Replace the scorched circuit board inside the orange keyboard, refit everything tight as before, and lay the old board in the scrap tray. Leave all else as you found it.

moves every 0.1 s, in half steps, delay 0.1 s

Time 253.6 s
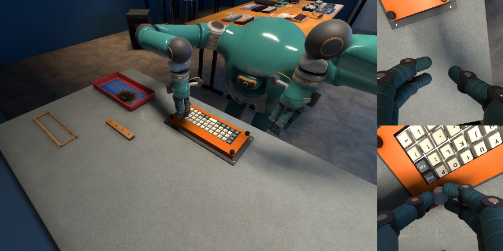C544 R495611386500600500540500408011t500484645i512511646m488512646e458564450 L568589345500600500584500554020t500519645i512481647m488482646e638552334

R500506500
R500506500
R500508500
R500510500
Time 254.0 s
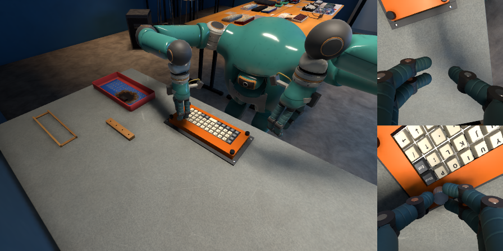C544 R495612386500600500540500408011t500484645i512511646m488512646e458565450 L568589345500600500584500554020t500519645i512481647m488482646e638552334

R500510500
R500508500
Rm500491496
R500500500t500509497i500494498
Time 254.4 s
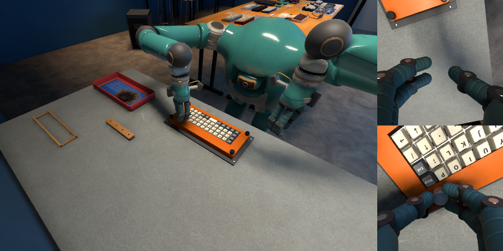C544 R495614386500600500540500408010t500484645i512511646m488512646e458565450 L568589345500600500584500554020t500519645i512481647m488482646e638552334

Rt500510497m500490496
hold
hold
hold
hold
